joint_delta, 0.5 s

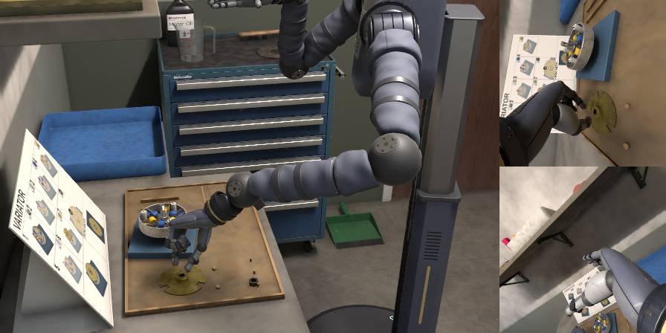R joints 41 13 -36 143 16 -72 106, 426 53 1419, 21 97 -11, 96 -19 19, 96, tips 15 -12 123, 21 106 124, 4 106 125, -13 107 122, -28 104 102. L joints -5 69 -21 99 33 -29 -2, 487 482 956, 24 42 -87, -86 50 0, 9, tips 15 -30 124, 15 -64 126, 7 -44 74, -10 -40 66, -21 -39 59. Torso joints 879. Camera 218 1548 1769, 10 -88 -47, -99 -11 0

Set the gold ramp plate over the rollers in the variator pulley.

L503493497495496501496505t500505500i500495500m499500500r500500500l500500501
